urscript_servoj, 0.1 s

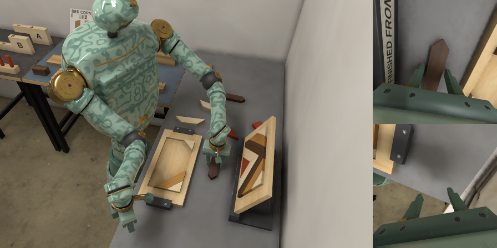R joints 45 -21 48 104 71 149 -1, 426 -363 95, -1 -1 -100, 89 -45 -1, 60. L joints 60 15 -70 75 90 -108 23, 498 76 28, 0 -1 -100, -91 -41 0, 49. Torso joints 393. Base. Camera 867 -592 1063, -43 54 -72, 78 62 0
servoj([0.7860, -0.3749, 0.8394, 1.8194, 1.2429, 2.6076, -0.0124]) # right
rq_move(115) # right
servoj([1.0476, 0.2636, -1.2282, 1.3054, 1.5738, -1.8831, 0.3971]) # left
rq_move(141) # left
set_torso([0.393])
set_base([0.000, 0.000, 0.0000])

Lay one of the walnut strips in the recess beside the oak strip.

servoj([1.0444, 0.2651, -1.2282, 1.3059, 1.5713, -1.8796, 0.3939]) # left
rq_move(178) # left
set_base([0.000, 0.000, -0.0005])
